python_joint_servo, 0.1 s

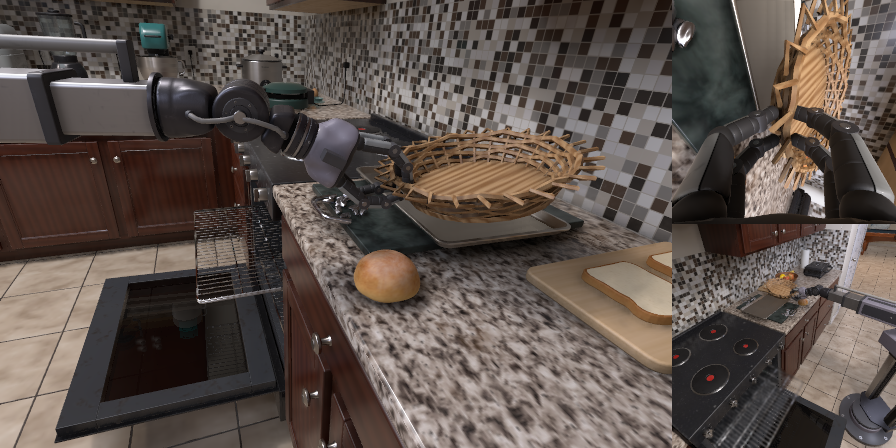R joints 56 86 87 3 -25 -3, 539 -726 469, 52 -74 -42, 24 -35 91, 11, tips 19 -13 145, 18 14 146, -18 14 145, -18 -14 145. Torso joints 806. Camera 11 -863 658, 82 37 -44, 43 -90 5
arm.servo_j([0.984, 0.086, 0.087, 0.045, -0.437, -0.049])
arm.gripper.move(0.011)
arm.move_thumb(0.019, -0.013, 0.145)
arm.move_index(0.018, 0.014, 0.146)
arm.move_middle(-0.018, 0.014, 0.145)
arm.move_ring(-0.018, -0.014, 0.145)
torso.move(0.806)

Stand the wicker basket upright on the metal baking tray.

arm.servo_j([0.921, 0.092, 0.093, 0.003, -0.438, -0.003])
arm.gripper.move(0.000)
arm.move_thumb(0.019, 0.004, 0.137)
arm.move_index(0.018, -0.012, 0.132)
arm.move_middle(-0.018, -0.011, 0.133)
arm.move_ring(-0.018, 0.010, 0.134)
torso.move(0.808)
